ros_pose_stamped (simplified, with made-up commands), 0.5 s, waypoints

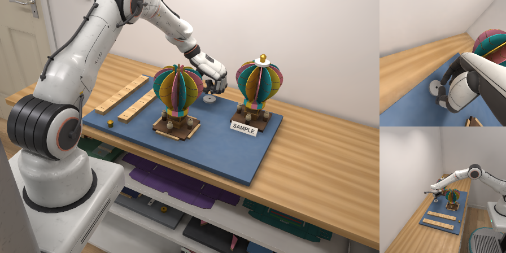R 768 -197 905, 0 0 -100, 19 -98 0, 0, tips 24 50 155, 26 77 158, 9 62 105, -14 57 93, -30 55 85. Base. Camera -405 -441 1613, 78 21 -59, 30 -95 5
pose: {position: {x: 0.7681, y: -0.1967, z: 0.9055}, orientation: {x: 0.996, y: 0.094, z: -0.001, w: 0.000}}
gripper: {position: 0.0000}
thumb: {thumb_x: 0.0242, thumb_y: 0.0504, thumb_z: 0.1550}
index: {index_x: 0.0261, index_y: 0.0769, index_z: 0.1575}
middle: {middle_x: 0.0091, middle_y: 0.0619, middle_z: 0.1051}
ring: {ring_x: -0.0141, ring_y: 0.0572, ring_z: 0.0934}
little: {little_x: -0.0302, little_y: 0.0552, little_z: 0.0845}
base: {forward: 0.0000, left: 0.0000, turn_left: 0.000}

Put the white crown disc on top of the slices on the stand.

pose: {position: {x: 0.7680, y: -0.1962, z: 0.9062}, orientation: {x: 0.996, y: 0.094, z: -0.001, w: 0.000}}
gripper: {position: 0.0189}
thumb: {thumb_x: 0.0237, thumb_y: 0.0360, thumb_z: 0.1546}
index: {index_x: 0.0239, index_y: 0.0973, index_z: 0.1564}
middle: {middle_x: 0.0090, middle_y: 0.0621, middle_z: 0.1055}
ring: {ring_x: -0.0142, ring_y: 0.0572, ring_z: 0.0936}
little: {little_x: -0.0297, little_y: 0.0551, little_z: 0.0848}
base: {forward: -0.0001, left: -0.0002, turn_left: 0.000}
